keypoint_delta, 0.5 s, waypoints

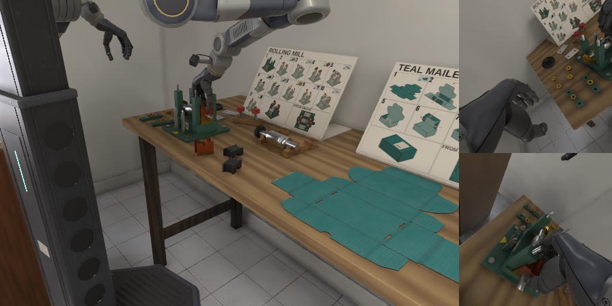R -89 302 1068, 1 100 2, -65 -1 76, 37, tips 15 20 124, 21 72 126, 4 72 125, -13 72 121, -27 69 109. L -422 168 1273, 0 100 0, -83 0 -56, 44, tips 15 -17 124, 21 -76 126, 4 -77 126, -13 -77 122, -28 -79 109. Base. Camera 411, 0 41 91, 100 0 0

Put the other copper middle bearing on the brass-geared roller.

R501479500503500496493499505t500497500i500503500m500504500r500504500l500509500 L500500500496500498503500503t500501500i500500500m500501500r500500500l500500500 B500500500
